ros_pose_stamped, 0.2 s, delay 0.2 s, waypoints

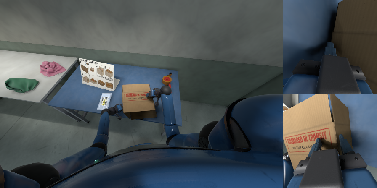R 526 -187 193, 45 28 -85, -7 -93 -35, 61. L 543 39 41, 37 -77 -52, -4 -57 82, 0. Base. Head -12 56. Camera 99 -14 896, 55 -12 -83, -21 -98 0
right_pose: {position: {x: 0.5260, y: -0.1870, z: 0.1932}, orientation: {x: -0.958, y: 0.075, z: -0.220, w: 0.165}}
right_gripper: {position: 0.0608}
left_pose: {position: {x: 0.5429, y: 0.0387, z: 0.0411}, orientation: {x: 0.868, y: 0.071, z: 0.176, w: 0.459}}
left_gripper: {position: 0.0000}
base: {forward: 0.0000, left: 0.0000, turn_left: 0.000}
head: {pan: -0.209, tilt: 0.979}

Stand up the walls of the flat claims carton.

right_pose: {position: {x: 0.5285, y: -0.1628, z: 0.1808}, orientation: {x: -0.960, y: 0.072, z: -0.218, w: 0.161}}
right_gripper: {position: 0.0600}
left_pose: {position: {x: 0.5436, y: 0.0471, z: 0.0496}, orientation: {x: 0.829, y: 0.087, z: 0.166, w: 0.528}}
base: {forward: 0.0007, left: 0.0002, turn_left: 0.000}
